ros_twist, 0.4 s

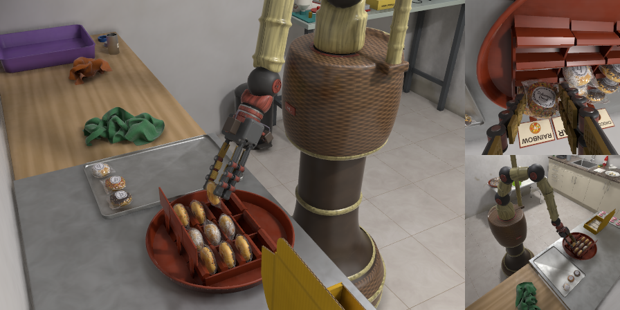R 617 347 95, 61 30 -74, -22 95 21, 46. Base. Camera 980 1226 778, -36 -77 -53, -91 43 -1

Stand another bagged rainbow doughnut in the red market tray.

twist: {linear: {x: 0.000, y: 0.001, z: -0.028}, angular: {x: 0.00, y: 0.00, z: 0.00}}
gripper: {position: 0.045}
cmd_vel: {linear: {x: 0.000, y: 0.000}, angular: {z: 0.000}}
